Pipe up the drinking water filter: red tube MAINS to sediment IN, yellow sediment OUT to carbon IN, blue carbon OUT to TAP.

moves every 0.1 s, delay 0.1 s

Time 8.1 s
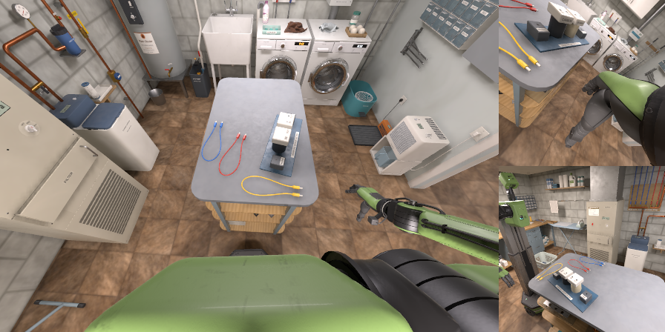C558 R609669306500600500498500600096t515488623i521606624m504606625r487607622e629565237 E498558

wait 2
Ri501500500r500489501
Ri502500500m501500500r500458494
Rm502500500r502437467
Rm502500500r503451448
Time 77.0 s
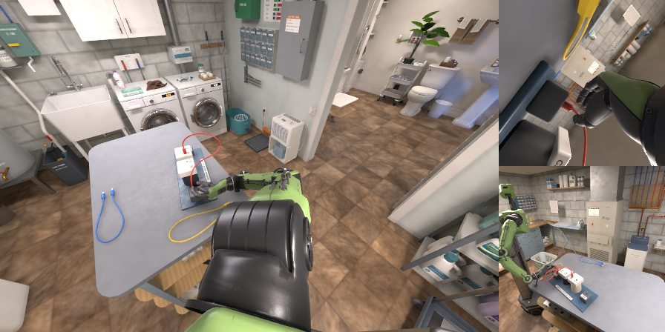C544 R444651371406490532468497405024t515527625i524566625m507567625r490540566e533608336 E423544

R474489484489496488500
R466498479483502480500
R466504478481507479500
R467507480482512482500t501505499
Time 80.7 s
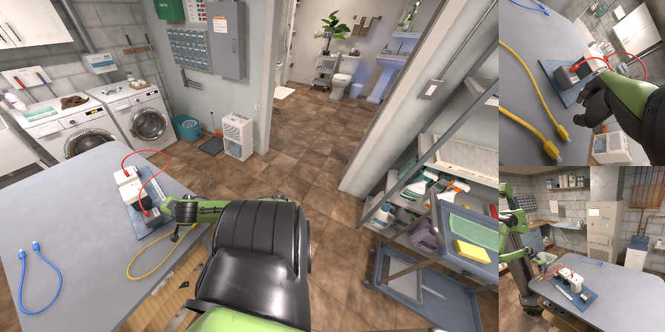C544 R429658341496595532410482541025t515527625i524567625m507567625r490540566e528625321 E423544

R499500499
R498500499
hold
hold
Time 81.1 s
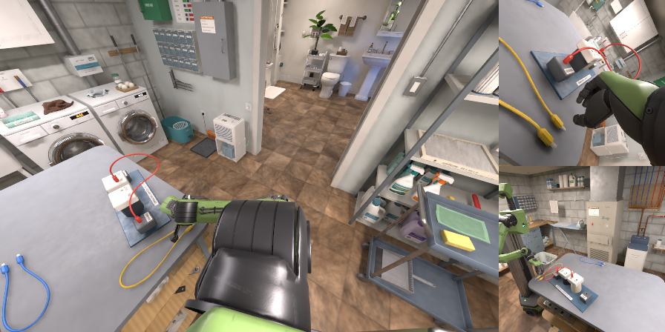C544 R429658341496595532410482541025t515527625i524567625m507567625r490540566e527625321 E423544

hold
R504502496498503499500t500502500i500499500
R509504491495507498500m500499500
R515506486492511497500t500501500
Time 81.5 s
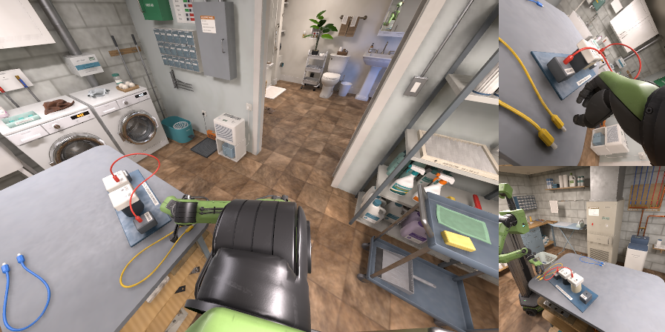C544 R430658340497595531411483542024t515527625i524566625m507567625r490540566e526625321 E423544

R519507483491513497500
R517506484492511497500
R512504487494508497500
R507502493496505498500
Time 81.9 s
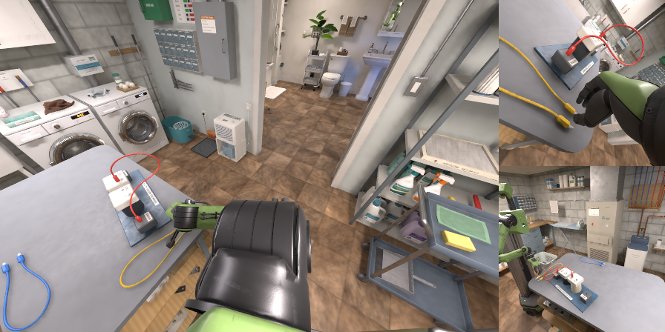C544 R437660334505598519419493558022t515528625i524566625m507566625r490540566e527628317 E423544

hold
hold
hold
hold
R500505499
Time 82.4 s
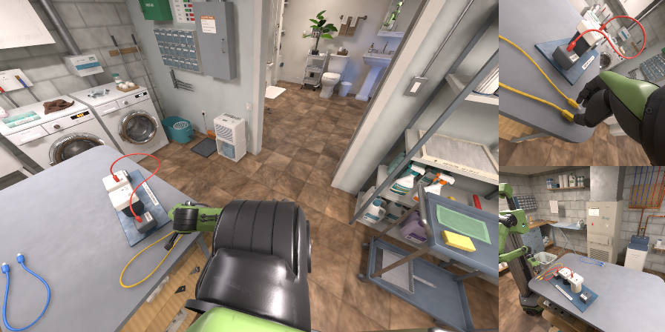C544 R439661332507598516421496562022t515528625i524566625m507566625r490540566e527629316 E423544

R501511498499499500500
R501517498498499500500
R500519499498499500500
R500519500498500500500
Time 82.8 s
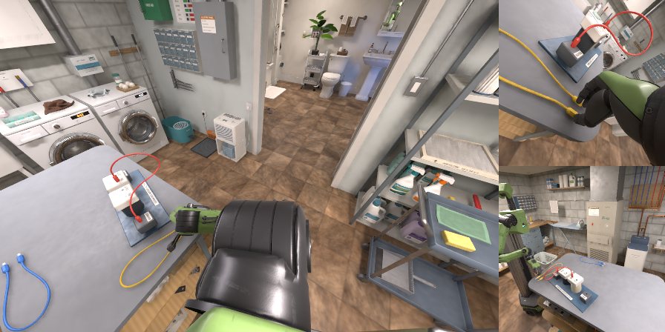C544 R439666331507599514421497561022t515528625i524566625m507566625r490540566e528629314 E423544

R500516500498500500500
R500510499
R501504499
R502501499
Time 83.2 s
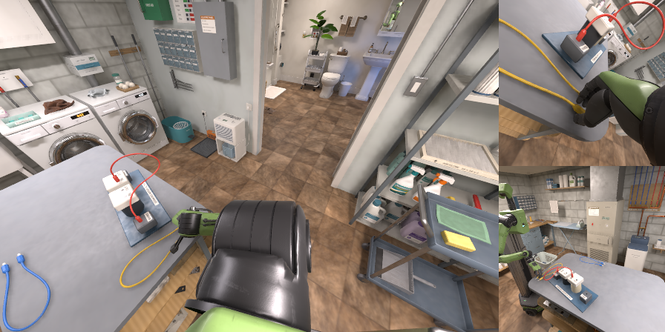C544 R439672331508599512421499561022t515528625i524566625m507566625r490540566e529630312 E423544

R502500499500499500500
R501502499
R500505500
R500506500
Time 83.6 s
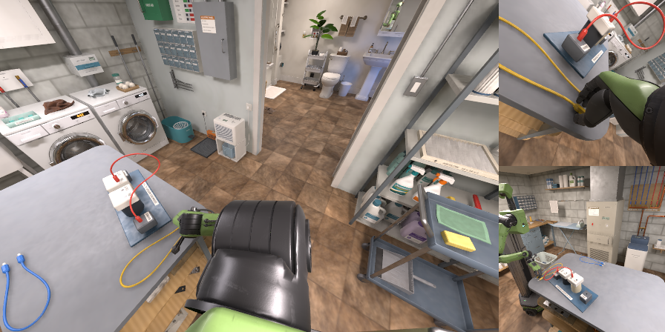C544 R439673331507599512420499560022t515528625i524566625m507566625r490540566e530630311 E423544

R500505500500499500500
hold
hold
R500503500
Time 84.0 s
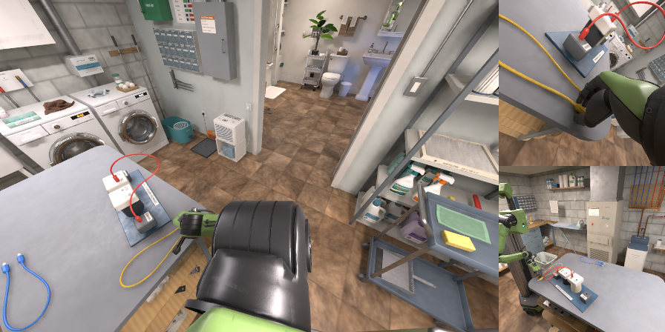C544 R439674331507599512419498559022t515528625i523565625m507566625r490540566e530630311 E423544

hold
Rt500505500i500497500m500496500
Ri500496500m500495500
Rt501506500i500495500m500495500
Rt501506500i500495500m500495500
Rt500505500i500495500m500495500
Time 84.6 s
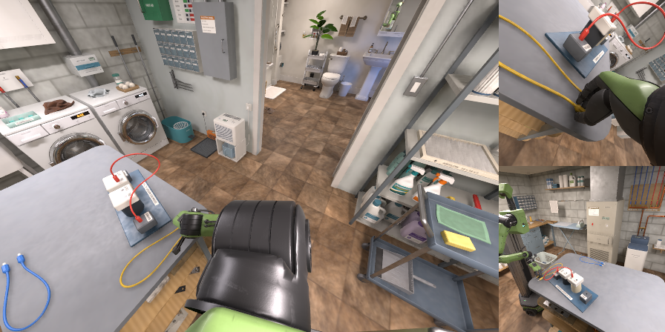C544 R439674331506599512419498559014t515532625i523563626m507561625r490540566e530630311 E423544

Rt500500499i500494500m499500500
Rm500501499
Rt501514496i499494498m499493497r500500499
Rt503525491i498490495m499488495r500500497
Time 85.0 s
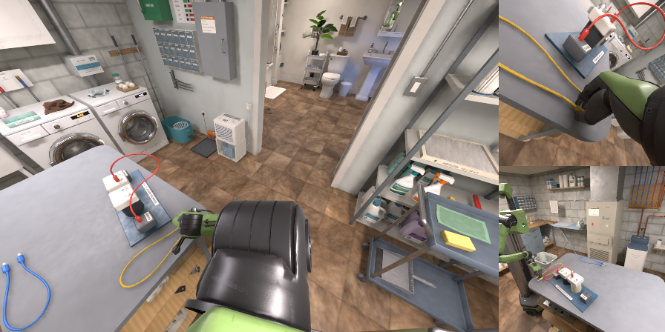C544 R439673331506599512419498559013t515532625i524561627m506561626r490540566e530630311 E423544

Rt504531487i498485493m499485493
R502503500r500500497
R501500502500501499500t503528488r500500497
R501497502500502499500r500500497
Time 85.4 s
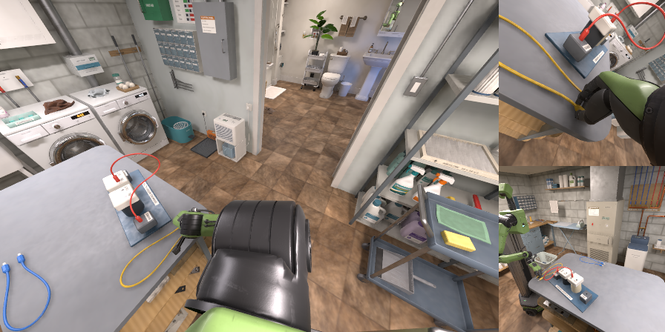C544 R439674331507599512419498559008t515536624i524560625m506559625r490540563e530630311 E423544

R500492502r500500497
R499487500501501500500t502521492i497489496m500489495r500501497
R500483500502500500500i497490497m500489496
R500481499502500500500r500501498
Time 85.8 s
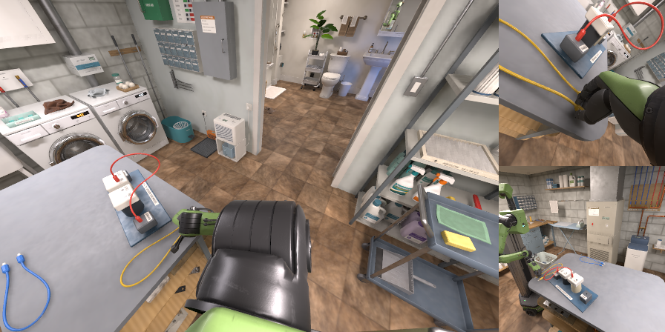C544 R439671331508599512421498561008t515536624i524560625m506559625r490540559e529630312 E423544

R500483500502501500500r500501498
R500487500
R500492500
R500495499r499502500
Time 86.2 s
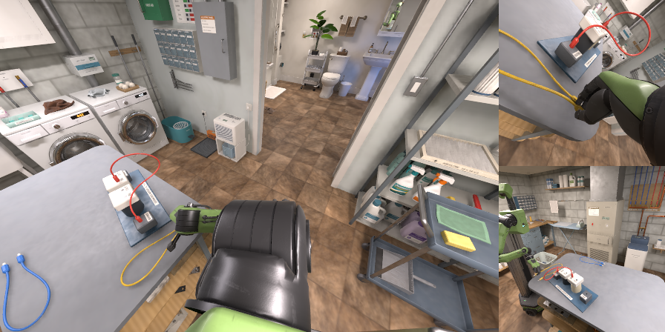C544 R439664332508599515421497561009t515536624i524560626m507559626r490542556e529629315 E423544

R500497500500500500500
hold
hold
hold
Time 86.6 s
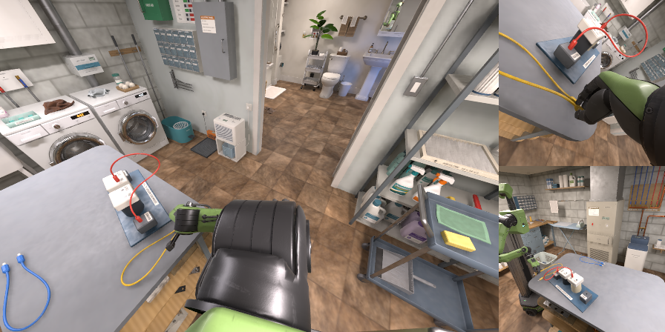C544 R439662332508599515421497561009t515536624i524560626m507559626r489544556e528628315 E423544

hold
R495499492499499499500
R489497484497498497500
R481498475495496495500
R474499468493493494500
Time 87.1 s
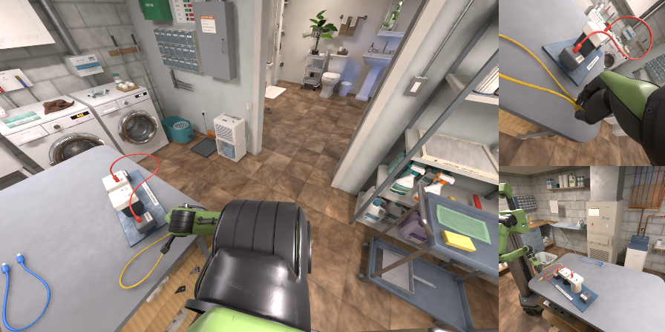C544 R436662327510599513420501560009t515536624i524560626m507559626r489544556e524631311 E423544

R468501465492491494500
R465501464491490495500
R462502466492489495500
R459503469492488495500
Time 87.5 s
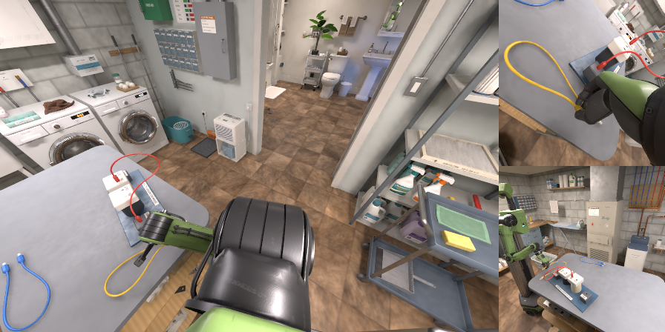C544 R423662312517598503413514548009t515536624i524560626m507559626r489544556e506640296 E423544

R456505473494487496500
R454505477495486496500t502523492i498489496m499489495
R452505482497485496500t503525490i498487495m499487494
R451506486498484496500t503528488i498486494m499486493
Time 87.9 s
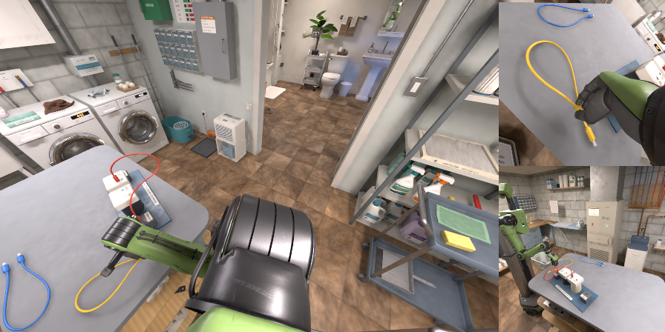C544 R404664302524597498407524528009t515536625i523560626m507559626r489544556e484639286 E423544

R450507492500483496500t503529487i498485494
R450507497502482496500m499485493
R451508501504481496500
R453509505505480497500
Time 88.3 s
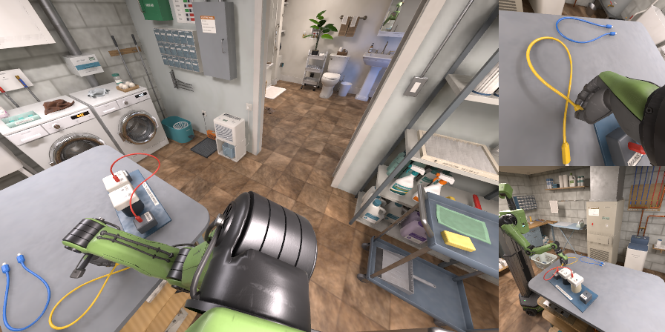C544 R383667300531595507405531503008t515536624i525560625m508559626r489544556e463630284 E423544

R459509508505481497500
R466508508505484498500
R477507507503489499500
R487506505502493499500
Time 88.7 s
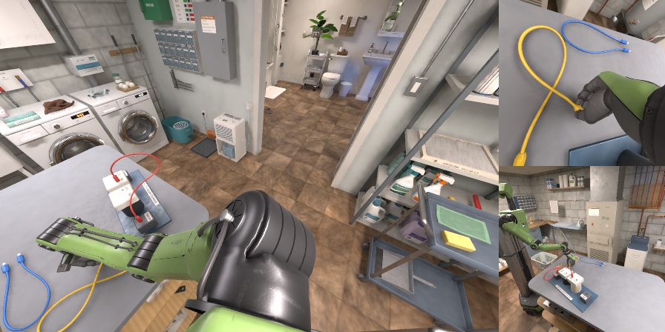C544 R367670303532592521409536481008t515536624i525560625m508559626r489544556e445615286 E423544

R495505503501496500500
Rt503526489i497488495m497487493
Rt503521492i497490497m498489495
R500500500
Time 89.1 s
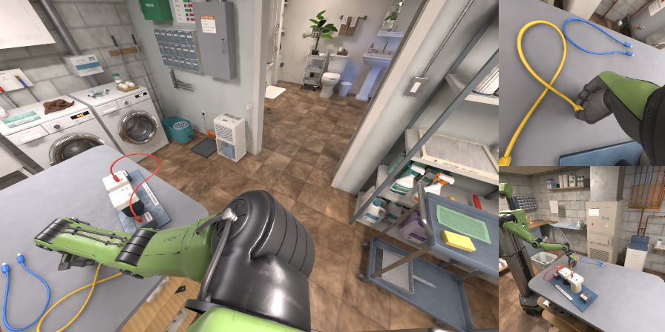C544 R364672304531592524410537477008t515536624i525560625m506559626r489544556e441609287 E423544

hold
Ri498489496
hold
hold
R500500500500500500500
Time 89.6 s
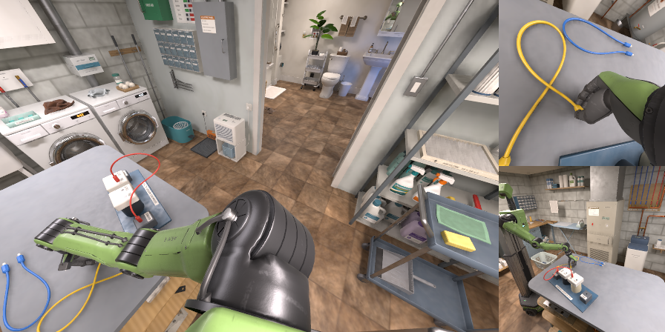C544 R364672304531592524410536477009t516536625i524560626m507559626r489544556e441610287 E423544

R501500501
hold
R500500500
hold
hold
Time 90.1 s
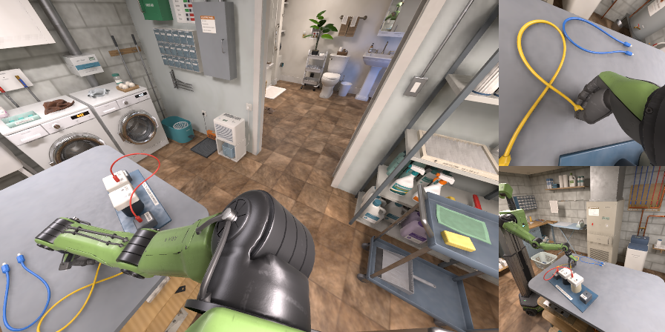C544 R364672304531592524410537477009t516536625i524560626m507559626r489544556e441610287 E423544

Rt501511497i499495499m499495498
Rt501500500i500499500m500499500
Rt500499500i500501500m500501500
Rt500498500i500503500m500503500
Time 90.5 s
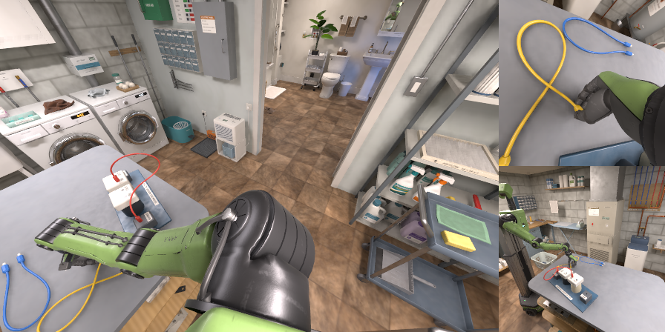C544 R364672304531592524410537477011t516534625i524561626m507560626r489544556e441610287 E423544

Rt500497499i500504499m500504499
Rt500492499i500507499m500508499r500499502
Rt499492500r500499505
Rt499495500r500499505
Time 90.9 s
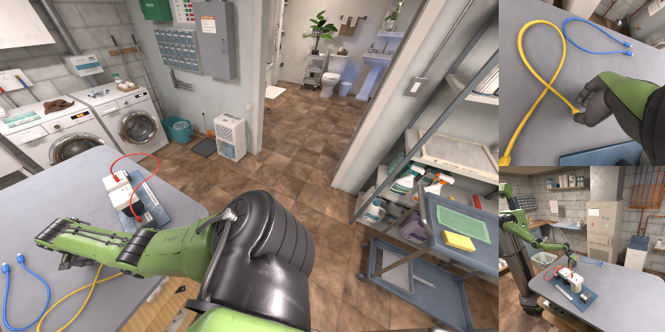C544 R364672304531592524410537477023t516528624i524566625m507566625r489543557e441610287 E423544

Rr501499505
Ri499501501r501499504
R500500500r500498504
R500499500
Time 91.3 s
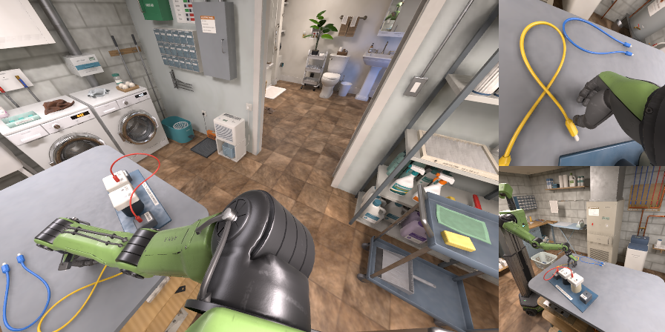C544 R364672304531592524410536477027t515525624i524568625m507569625r490541564e441610287 E423544

R500494501i500502500
R500484501i500501500r500500501
R505473504500504500500
R514464511499512500500i500499500
